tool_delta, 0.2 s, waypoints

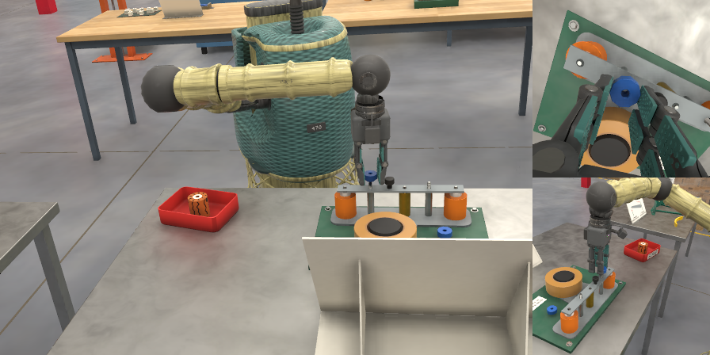R 177 632 1252, -1 100 0, 100 1 -4, 31. Camera 754, -4 44 90, 100 10 0

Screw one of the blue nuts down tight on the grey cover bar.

R501498507500500515491
